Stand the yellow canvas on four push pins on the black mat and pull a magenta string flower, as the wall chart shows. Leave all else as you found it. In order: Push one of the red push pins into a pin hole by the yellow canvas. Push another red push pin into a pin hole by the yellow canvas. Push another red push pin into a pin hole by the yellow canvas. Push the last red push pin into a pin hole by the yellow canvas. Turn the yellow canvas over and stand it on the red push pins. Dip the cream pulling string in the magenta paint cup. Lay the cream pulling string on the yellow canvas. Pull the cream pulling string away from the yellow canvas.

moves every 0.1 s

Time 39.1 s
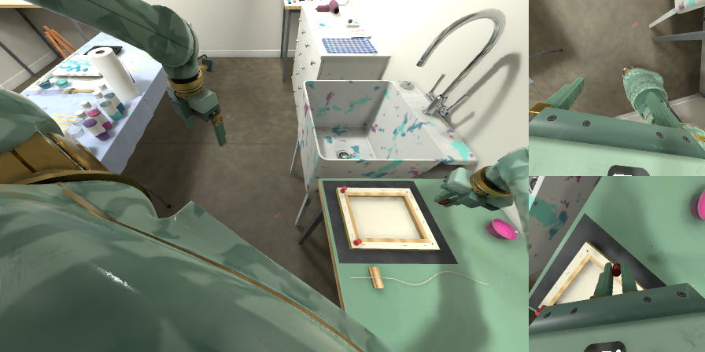C557 R629623311510599514582500443014e607578231 L458586341499600501583501444110e402494312 E535557

R481519545501492500500
R485516537501493500500
R489512527501495499500
R494507514
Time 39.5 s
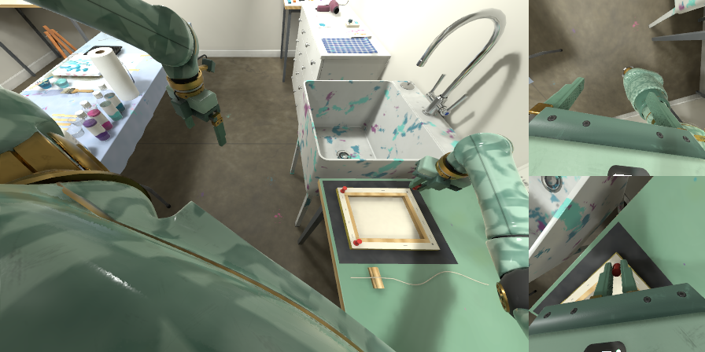C557 R622629325509599515587499450014e598574247 L458586341499600501583501444110e402494312 E535557

hold
hold
hold
R500505498
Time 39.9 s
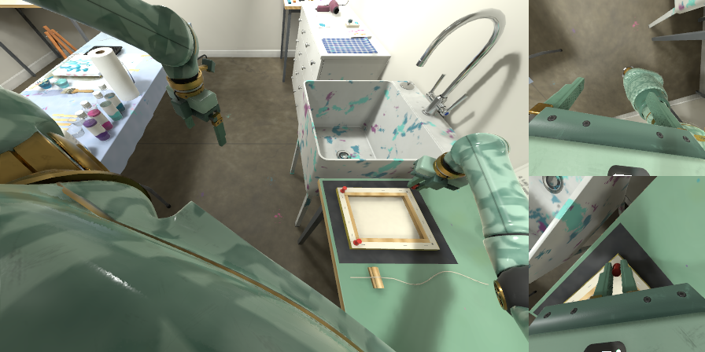C557 R622629326509598515587500450014e597574248 L458586341499600501583501444110e402494313 E535557

R499510497
R499511497
R499509498
R499507499
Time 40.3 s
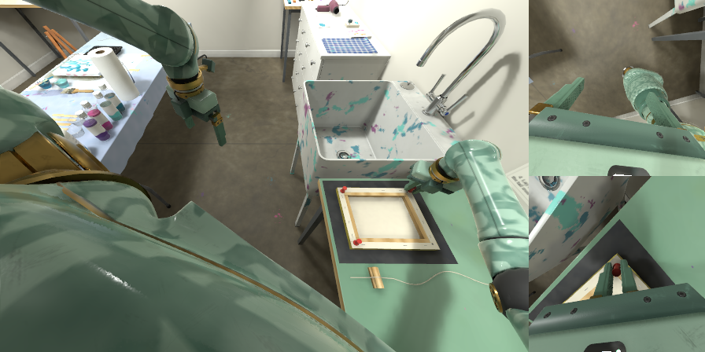C557 R622633325509598515587500450014e597575247 L458586341499600501583501444110e402494313 E535557

R499505500
hold
hold
R500506500
hold
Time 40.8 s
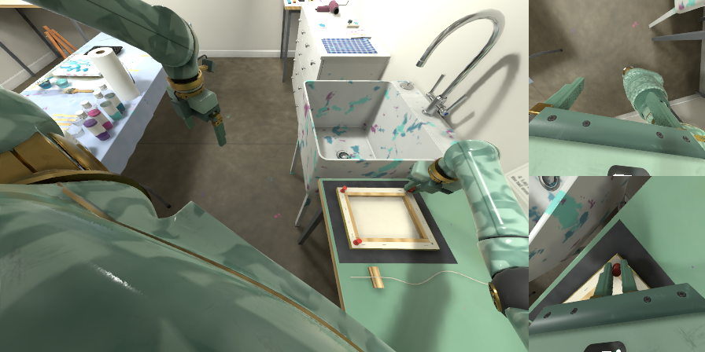C557 R622633325509598515587499450014e597575248 L458586341499600501583501444110e403494313 E535557

R500507500
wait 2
R500504500
R500502499
R499502499
R499501498
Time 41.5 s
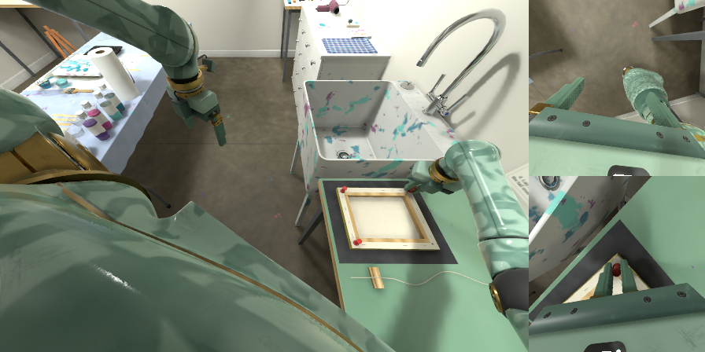C557 R622633325509598515587499450014e597576247 L458586341499600501583501444110e402494312 E535557

hold
R501501499
R502501500
R502500501
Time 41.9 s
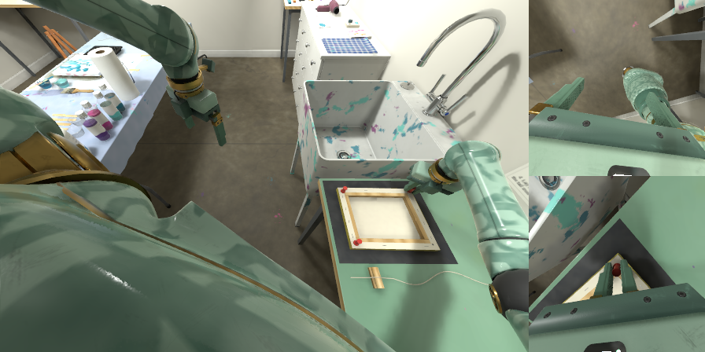C557 R622634325509598515587500450014e597576247 L458586341499600501583501444110e403494313 E535557

hold
R500500502
R499500501
R498500500
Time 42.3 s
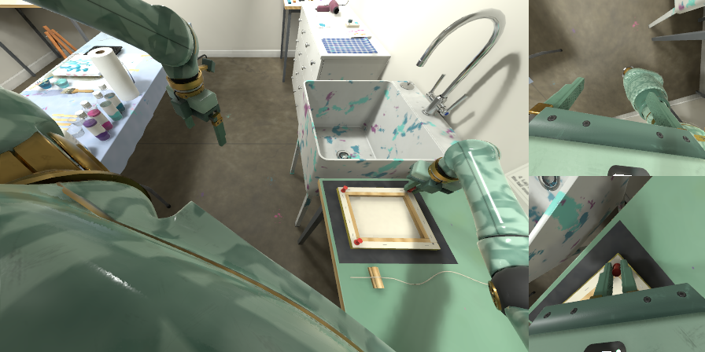C557 R622634325509598515587500450014e596575248 L458586341499600501583501444110e402494313 E535557

R498500499
R498500498
R499500498
R500501498
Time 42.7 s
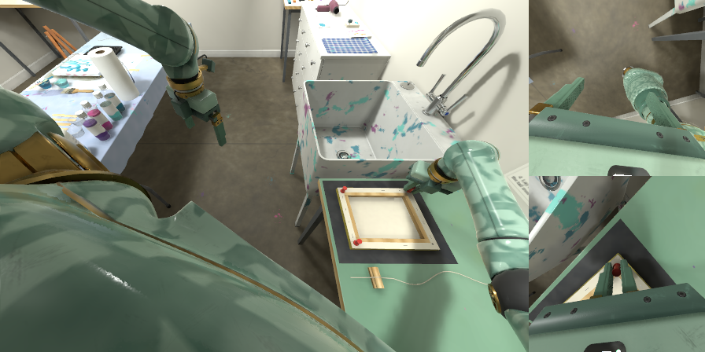C557 R622634325509598515587500450014e597576247 L458586341499600501583501444110e402494312 E535557

R500503498
R500504498
R500504498
hold
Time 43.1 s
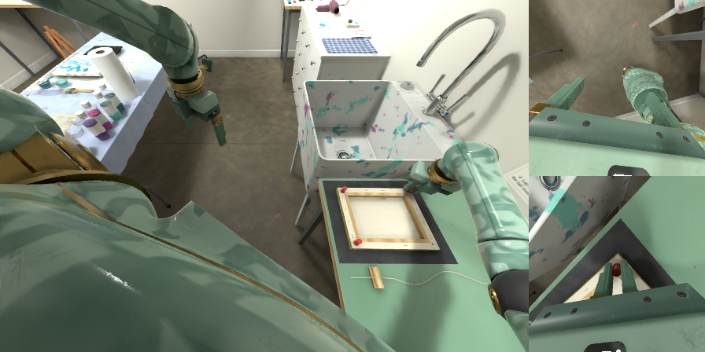C557 R622634325509598516587500450014e597576246 L458586341499600501583501444110e403494313 E535557

hold
hold
R500506498
R500510498
R500512498
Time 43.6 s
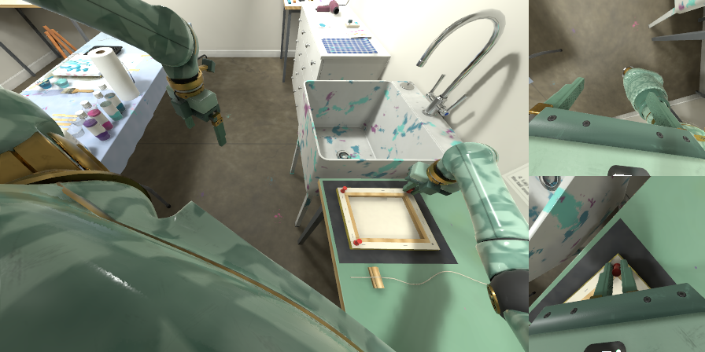C557 R622635325509598516587500450014e597576247 L458586341499600501583501444110e403494313 E535557

R500514498
hold
R500510498
hold
hold
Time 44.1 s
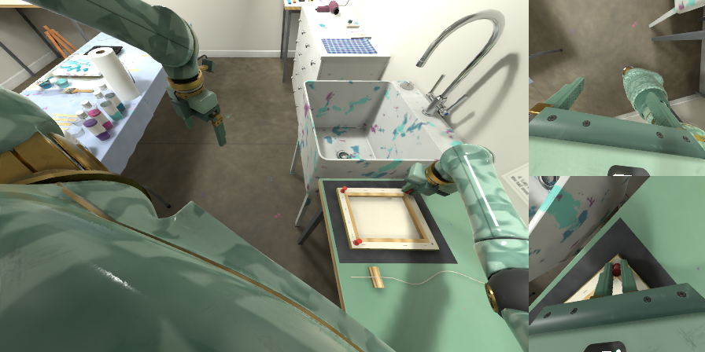C557 R622636325510598516587500450014e596576247 L458586341499600501583501444110e403494313 E535557

R500505498
R500501498499500501510
R500500498
hold
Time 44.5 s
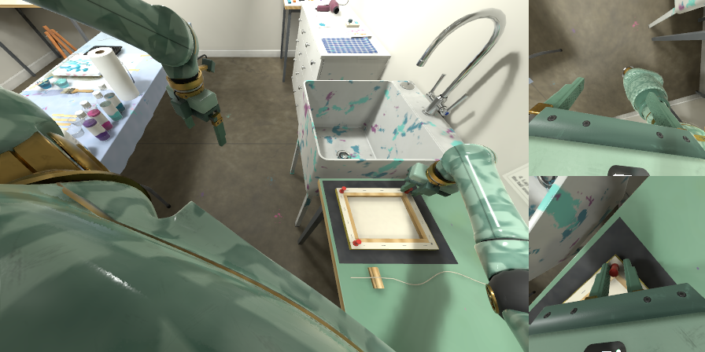C557 R622636324509598515587500450024e596576247 L458586341499600501583501444110e402494312 E535557

hold
R500498500
R500487500
R501475499
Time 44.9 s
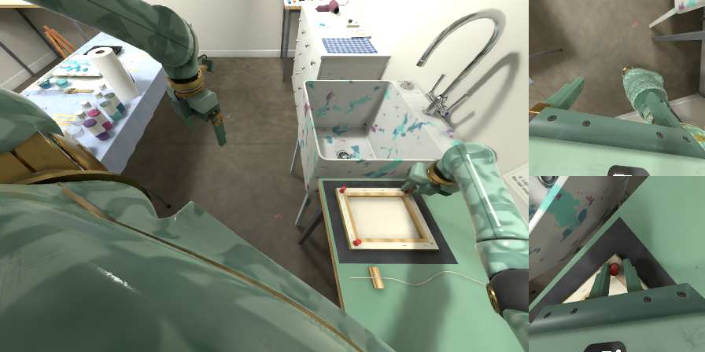C557 R622634324509598515587500450024e596576246 L458586341499600501583501444110e402494312 E535557

R506468492501502499500
R513469483501504500500
R522478471500506500500
R530488462500507500500
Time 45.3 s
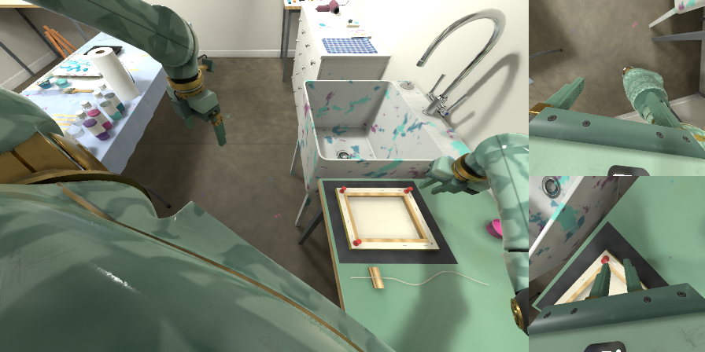C557 R627622318510598516584500446024e603576240 L458586341499600501583501444110e402494312 E535557

R533495457500508501500
R534498456500508501500
R533499457499508500500
R533500457499507500500
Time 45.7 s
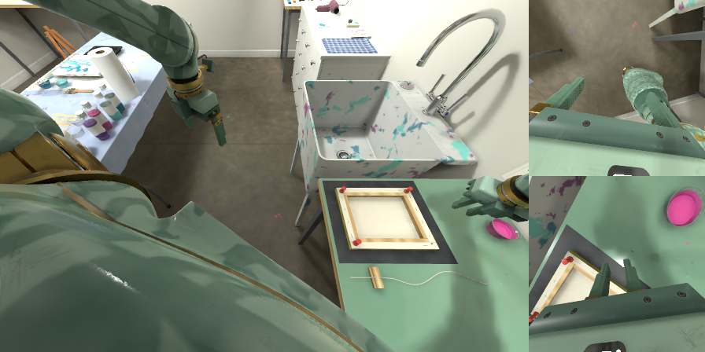C557 R642620300512598515577500436024e610578225 L458586341499600501583501444110e402494312 E535557

R533500457500507500500
R533500456500508500500
R533499456500508500500
R532499457500507500500
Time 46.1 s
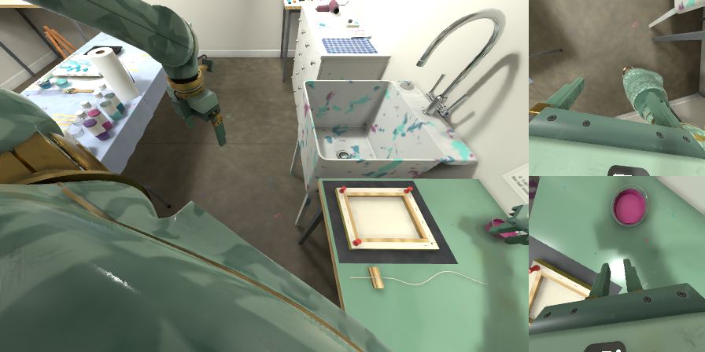C557 R657620281513598513569501428024e615577211 L458586341499600501583501444110e402494313 E535557

R531500456499507500500
R530500455499508500500
R527500453500508500500
R523499452500508500500
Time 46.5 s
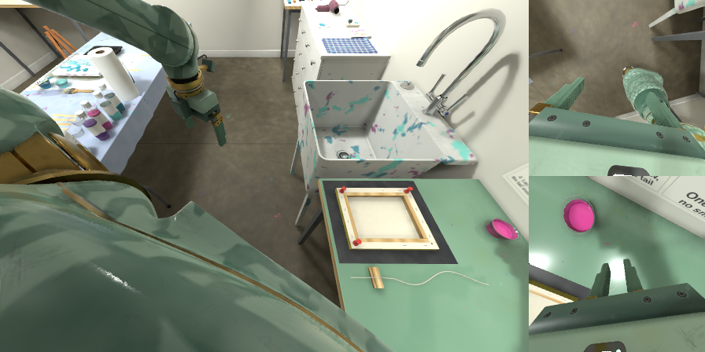C557 R670621262514598511561500421024e618574199 L458586341499600501583501444110e402494312 E535557

R519499450500507500500
R516499449500507500500
R512499447500508500500
R509500447500508500500
